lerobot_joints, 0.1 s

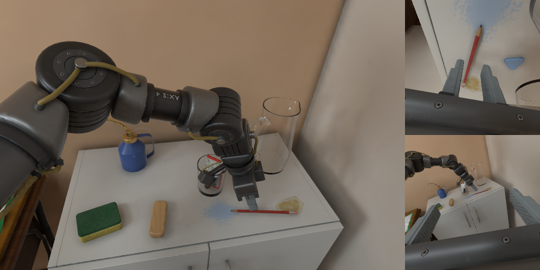R joints 69 42 -40 144 -44 -15 -68, 413 -35 332, 30 95 -7, 95 -31 -5, 110. L joints -57 119 31 77 -44 20 98, 573 609 51, 34 -7 -94, 19 98 0, 28. Torso joints 600. Camera 353 228 572, 17 77 -61, 98 -19 4
{"right_j1.pos": 69.0, "right_j2.pos": 42.1, "right_j3.pos": -39.6, "right_j4.pos": 143.8, "right_j5.pos": -44.2, "right_j6.pos": -14.6, "right_j7.pos": -67.8, "right_grip.pos": 100, "left_j1.pos": -56.5, "left_j2.pos": 118.9, "left_j3.pos": 31.3, "left_j4.pos": 76.5, "left_j5.pos": -44.0, "left_j6.pos": 19.8, "left_j7.pos": 98.4, "left_grip.pos": 26, "t1.pos": 599.7}

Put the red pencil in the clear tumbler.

{"right_j1.pos": 69.0, "right_j2.pos": 42.1, "right_j3.pos": -39.6, "right_j4.pos": 143.8, "right_j5.pos": -44.2, "right_j6.pos": -14.6, "right_j7.pos": -67.8, "right_grip.pos": 100, "left_j1.pos": -57.2, "left_j2.pos": 119.1, "left_j3.pos": 31.5, "left_j4.pos": 76.2, "left_j5.pos": -43.6, "left_j6.pos": 19.8, "left_j7.pos": 98.5, "left_grip.pos": 26, "t1.pos": 599.7}
